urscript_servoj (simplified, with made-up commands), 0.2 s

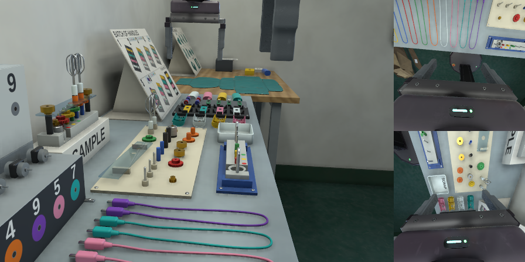R joints 115 55 -122 97 -77 13 40, 495 -322 1015, 0 0 -100, 100 0 0, 110. L joints 154 18 -147 132 -33 29 -172, 366 130 1064, 0 0 -100, 0 -100 0, 110. Torso joints 786. Base. Camera 416 529 1082, 8 -95 -29, -100 -9 2
right: servoj([2.0058, 0.9533, -2.1289, 1.6873, -1.3429, 0.2196, 0.6941])
right: rq_move(0)
left: servoj([2.6811, 0.3167, -2.5614, 2.3002, -0.5791, 0.5095, -3.0096])
left: rq_move(0)
set_torso([0.786])
set_base([0.000, 0.000, 0.0000])

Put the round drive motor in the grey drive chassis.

right: servoj([1.9557, 0.8983, -2.1303, 1.5976, -1.3073, 0.2288, 0.6673])
right: rq_move(93)
set_base([0.000, 0.000, 0.0003])
